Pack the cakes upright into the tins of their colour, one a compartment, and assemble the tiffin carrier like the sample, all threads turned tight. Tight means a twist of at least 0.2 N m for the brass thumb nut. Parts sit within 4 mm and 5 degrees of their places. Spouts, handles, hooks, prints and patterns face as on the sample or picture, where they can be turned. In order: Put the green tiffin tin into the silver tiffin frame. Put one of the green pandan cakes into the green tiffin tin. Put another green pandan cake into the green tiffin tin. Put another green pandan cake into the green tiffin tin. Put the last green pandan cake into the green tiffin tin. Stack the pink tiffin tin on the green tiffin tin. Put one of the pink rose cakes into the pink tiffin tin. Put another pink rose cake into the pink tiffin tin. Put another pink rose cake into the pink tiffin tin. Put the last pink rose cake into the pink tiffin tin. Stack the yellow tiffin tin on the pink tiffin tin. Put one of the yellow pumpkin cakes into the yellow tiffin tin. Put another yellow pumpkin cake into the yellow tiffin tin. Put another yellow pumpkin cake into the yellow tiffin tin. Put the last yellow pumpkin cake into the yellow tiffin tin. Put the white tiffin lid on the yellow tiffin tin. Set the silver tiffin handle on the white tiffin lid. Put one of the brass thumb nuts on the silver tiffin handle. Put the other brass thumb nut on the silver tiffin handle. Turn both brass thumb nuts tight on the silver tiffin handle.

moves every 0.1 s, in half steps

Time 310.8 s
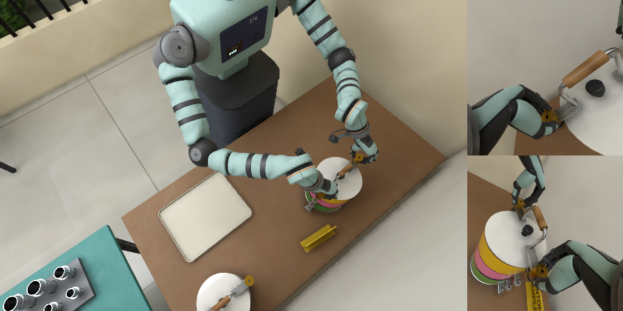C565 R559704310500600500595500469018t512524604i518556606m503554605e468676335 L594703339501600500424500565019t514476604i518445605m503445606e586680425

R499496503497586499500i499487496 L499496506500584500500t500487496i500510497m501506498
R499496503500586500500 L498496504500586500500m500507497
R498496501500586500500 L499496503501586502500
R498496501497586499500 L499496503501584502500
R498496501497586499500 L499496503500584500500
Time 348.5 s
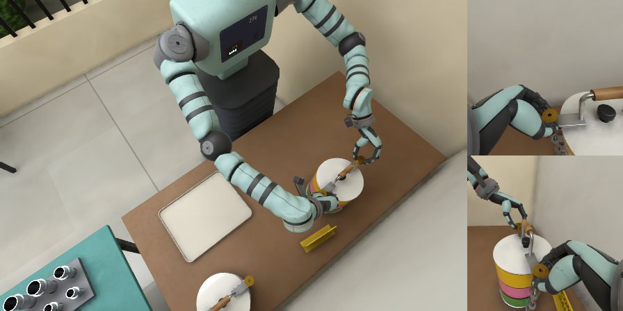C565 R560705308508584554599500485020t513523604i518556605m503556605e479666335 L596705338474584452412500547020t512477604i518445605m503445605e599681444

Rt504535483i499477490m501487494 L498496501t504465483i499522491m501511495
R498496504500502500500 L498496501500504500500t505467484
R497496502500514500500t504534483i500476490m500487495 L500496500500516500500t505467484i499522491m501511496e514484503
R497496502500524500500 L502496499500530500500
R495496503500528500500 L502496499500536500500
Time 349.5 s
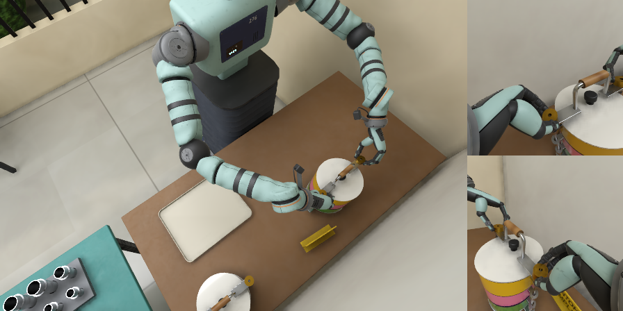C565 R559705308526584547588500452016t509526603i521555605m502554605e462673332 L596705338457584466439500579017t515477604i513446604m503448603e604674446

L498496501500502500500t500466483i503522491
Rt510532484i496476489
L497496502500502500500
R499496503502510499500 L497496499500514500500t500466483i498521491
R499496503502520499500 L497496499501524502500
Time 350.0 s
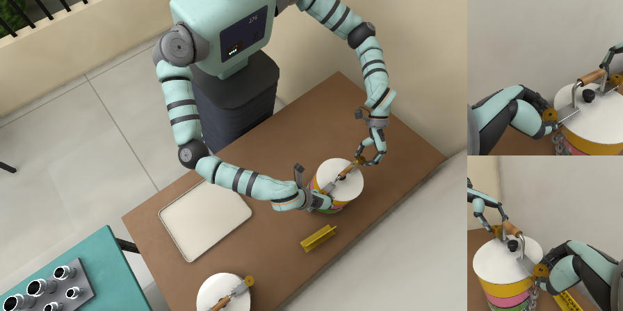C565 R560704309528584547585501448016t509525603i518555605m502554605e461673332 L596705338455584470445500583017t513476604i516445604m504447604e605673446

R499496503499524498500 L499496498500528500500
R498496504499524498500t511533484m502488495 L500496500500528500500
R499496503500516500500 L498496501500518500500i503523490
hold
Rt512533484
hold
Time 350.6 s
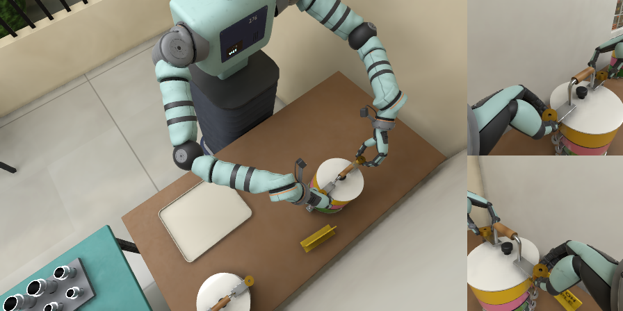C565 R559704309534584542578501437017t509525604i518555605m504554605e457674331 L596704338451584477458500591017t513476604i513445604m503447604e605671443

R499496503499502498500 L497498502500502500500
R499496503499508498500 L497496502500510500500
R499496503500516500500t513533483 L498496501500518500500t499466483i504524490m501507498
R499496503500520500500 L498496501500522500500
R499496503499518498500 L496496500500522500500
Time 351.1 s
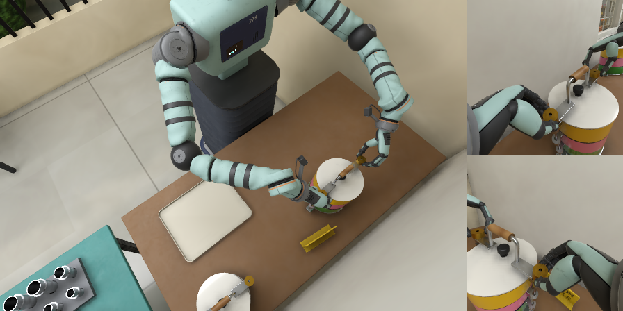C565 R559705309538584538570500429017t509525604i518555605m504554605e456674331 L597704338448584484470500595017t514476604i516445605m503448604e604671441

L494496502500514500500
R501496502502504499500 L494496502
L494496502500504500500
R501496502499502498500t514534483
Lt497466483i501524490
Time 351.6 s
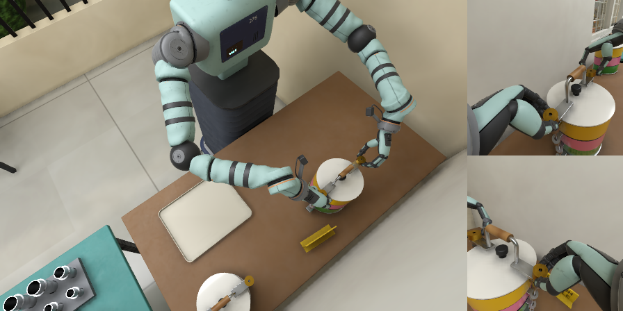C565 R559705309540584537568500427017t509525604i518555605m504554605e455674332 L597704338448584485474500596017t514476604i516445605m503448604e603671440

hold
Rt512527489i499481492m500490496 Lt498474490i501520493m501505499
Rt504509498i499493498m500497499 Lt499491497i502507498m500502499
Rt500499500i499501500m500501500 Lt500501500i501500500m500499500
Rt500499500i499502500 Lt500501500i501499500
Rt501499500i500502500m500502500 Lt500501500i500498500m500498500
Rt501499500i500502500m500503500 Lt500501500i500498500m500497500
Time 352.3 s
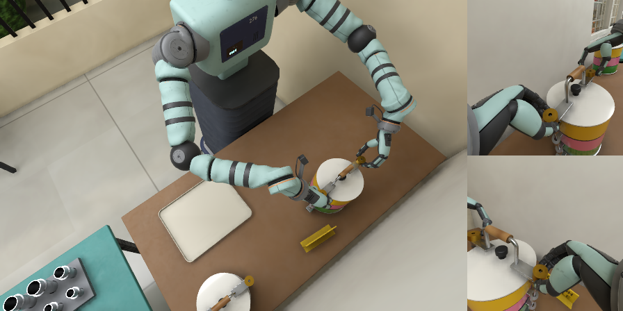C565 R560704308540584537568500427022t508522604i518557606m504556605e455675332 L597704338448584486474500597022t514479604i515442605m502446604e603671440

Rt502495500i500505500m500506500 Lt500506500i500495500m500494501
Rt504493500i500505500m500506500 Lt499506500i501493500m501491501
Rt504494500 Li502495500m501492501
Rt503498501 Lt499502500i502499500m501497501
R499498503500498500500 L499498503500496500500t499500500i501502500
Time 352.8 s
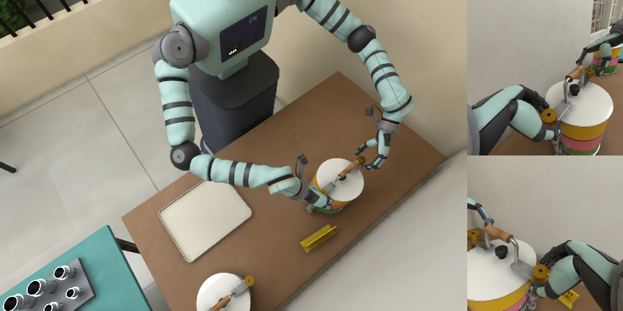C565 R560704308540584537568500427035t512515604i518562606m504562605e455675332 L596704338447584486475500597036t513484604i517436605m503436605e603671440

R499498503500486500500 L500498504500484500500
R500496500500472500500t500501500 L499498506500472500500
R500496500500466500500 L496496505500466500500
R500496500500466500500 L496496505500466500500
R500496500498466501500 L496498505500466500500
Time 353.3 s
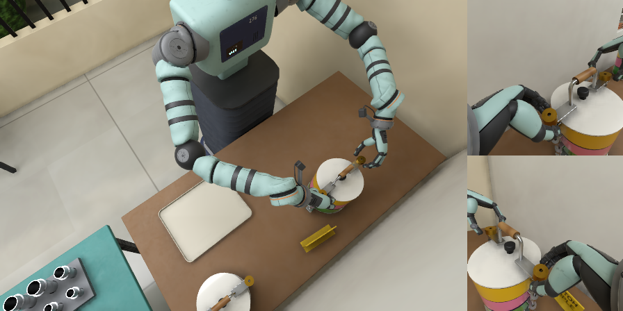C565 R560704308530584546584500445034t513516605i518562606m504563605e460673332 L596704338453584474451500587034t513484604i517438605m504437605e605671445

R500498500498466501500 L496498505500466500500
R500496500500466500500 L496496505500466500500
R501496502500466500500 L498496504500466500500
R501496502500466500500 L497496502500464500500e491510494
R501496502500468500500 L495498503500464500500
